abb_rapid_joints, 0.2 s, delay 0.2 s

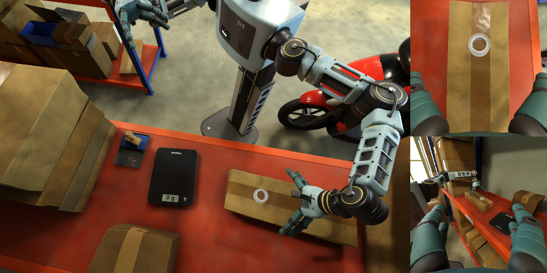R joints 52 33 -17 105 120 -80 55, 425 -58 343, -13 98 -17, 99 13 1, 112, tips 19 -66 131, 19 66 131, -19 66 131, -19 -66 131. L joints 74 109 -73 85 -63 86 -163, 337 587 116, 25 -30 -92, -76 -66 0, 112, tips 19 94 113, 19 -94 113, -19 -91 116, -19 94 113. Torso joints 835. Camera 581 489 771, -22 -33 -92, -83 56 0
T_ROB_R: MoveAbsJ [52.0,32.8,-16.9,105.4,120.4,-79.8,54.7], vmax, fine, tool0;
T_ROB_R: g_MoveTo 111.7;
T_ROB_R: Set_thumb [18.6,-65.8,131.2];
T_ROB_R: Set_index [18.6,65.7,131.2];
T_ROB_R: Set_middle [-18.6,65.7,131.2];
T_ROB_R: Set_ring [-18.6,-65.7,131.2];
T_ROB_L: MoveAbsJ [74.0,108.9,-72.7,84.6,-63.2,85.8,-162.8], vmax, fine, tool0;
T_ROB_L: g_MoveTo 111.7;
T_ROB_L: Set_thumb [18.6,93.6,113.4];
T_ROB_L: Set_index [18.6,-93.7,113.3];
T_ROB_L: Set_middle [-18.6,-90.9,115.6];
T_ROB_L: Set_ring [-18.6,94.3,113.2];
Set_torso [835.2];

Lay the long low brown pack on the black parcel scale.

T_ROB_L: MoveAbsJ [72.2,108.9,-79.6,85.1,-61.4,77.6,-166.4], vmax, fine, tool0;
T_ROB_L: Set_thumb [18.6,94.2,113.0];
T_ROB_L: Set_index [18.6,-94.0,113.1];
T_ROB_L: Set_middle [-18.6,-93.8,112.9];
